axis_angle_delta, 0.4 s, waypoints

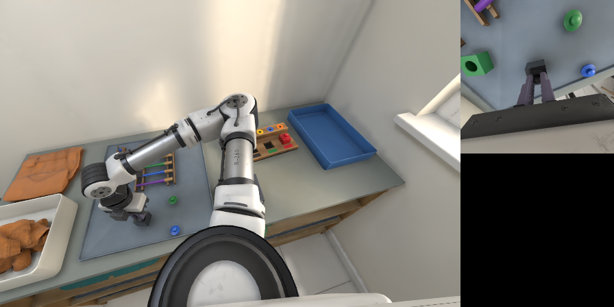R 472 280 887, 0 1 -100, -11 -99 -1, 14. Base. Camera 246 -6 1463, 62 -5 -78, -7 -100 0

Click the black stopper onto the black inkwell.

position: 0.0 0.0 -0.5; gripper: 5.4
